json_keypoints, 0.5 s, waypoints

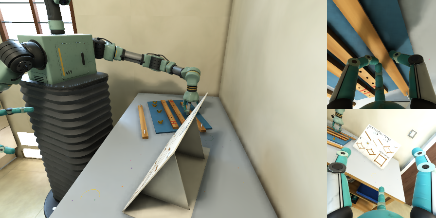R 295 -396 244, 86 50 -7, 50 -86 -4, 142, tips 0 -82 147, 71 41 147, -71 41 147. L 597 359 22, 0 0 -100, 80 60 0, 21, tips 0 28 146, 7 -12 140, -6 -12 141. Base. Camera 893 -623 500, -40 82 -41, 90 44 1
{"right": {"points": [191.6, -456.5, 252.1, 254.1, -326.0, 247.0, 335.6, -465.9, 240.2], "thumb": [0.0, -81.8, 146.7], "index": [70.7, 40.8, 146.7], "middle": [-70.7, 40.8, 146.7]}, "left": {"points": [597.0, 359.2, 142.3, 613.6, 371.7, 22.4, 580.8, 346.8, 22.3], "thumb": [0.0, 27.9, 146.2], "index": [6.6, -12.3, 140.5], "middle": [-6.4, -12.3, 140.5]}, "base": [0.0, 0.0, 0.000]}

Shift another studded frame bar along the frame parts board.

{"right": {"points": [191.7, -456.6, 252.0, 254.1, -326.1, 246.9, 335.7, -466.0, 240.2]}, "left": {"points": [597.0, 359.2, 142.5, 620.1, 376.6, 22.5, 574.4, 342.0, 22.4], "thumb": [0.0, 36.3, 146.4], "index": [19.7, -17.8, 142.9], "middle": [-19.6, -17.8, 143.0]}}
